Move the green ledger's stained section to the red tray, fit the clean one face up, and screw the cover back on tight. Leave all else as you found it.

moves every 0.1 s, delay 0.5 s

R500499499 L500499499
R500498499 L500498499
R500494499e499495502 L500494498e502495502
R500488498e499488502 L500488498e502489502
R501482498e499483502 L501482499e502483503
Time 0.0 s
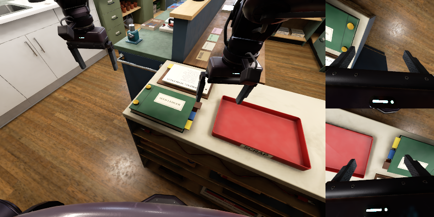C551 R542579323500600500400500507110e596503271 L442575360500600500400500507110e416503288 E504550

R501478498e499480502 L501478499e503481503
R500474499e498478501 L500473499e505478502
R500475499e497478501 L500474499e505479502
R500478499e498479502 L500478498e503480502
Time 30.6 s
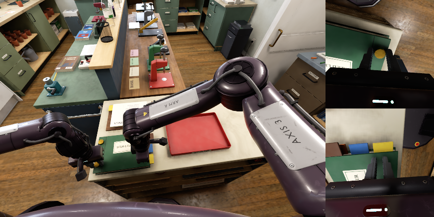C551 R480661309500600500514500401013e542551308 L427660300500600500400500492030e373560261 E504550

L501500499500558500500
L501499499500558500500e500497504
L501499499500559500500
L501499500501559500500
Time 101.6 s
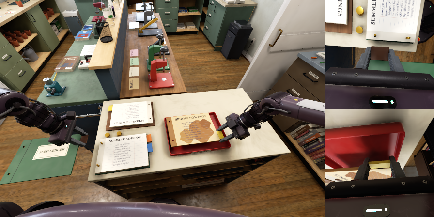C551 R572658335445583494513501401043e620555275 L412643322534594505513500401039e370558249 E504550

hold
hold
R499499499
hold
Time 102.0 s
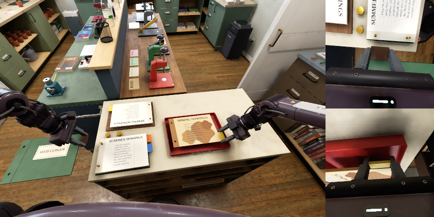C551 R573661335445583493513501401043e620557276 L412644322534594505513500401039e370558249 E504550

R499498499
hold
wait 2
R500502500501499498500
R499506500502499496500e497504505
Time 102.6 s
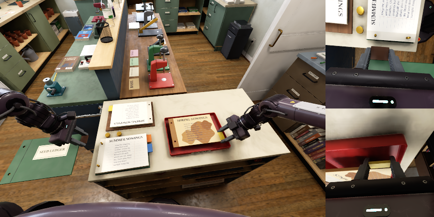C551 R573661335445583493513501401043e619557276 L412644322534594505513500401039e370558249 E504550

R499510499e497510504 Le500500504
R500513499501500500500e497511505
R501511498e497510505 Le500504503
R500506499500500500510e497506504
R500504498e497504503
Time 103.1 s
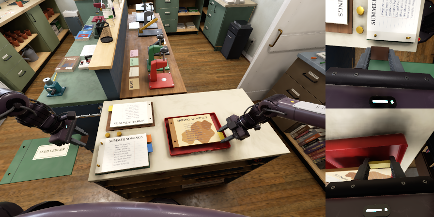C551 R573663335448585494514501401043e619558277 L412644322534594505513500401039e370557249 E504550

hold
hold
hold
hold
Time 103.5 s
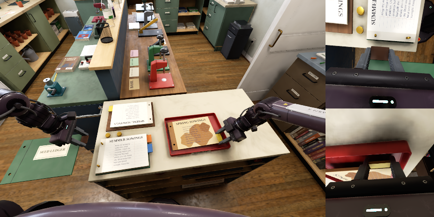C551 R573667335450586494514501401044e618561278 L412643322534594505513500401039e370558249 E504550

R501500498500500499500
R503500498501500495500
R505500498501500491500
R506500499501500490500
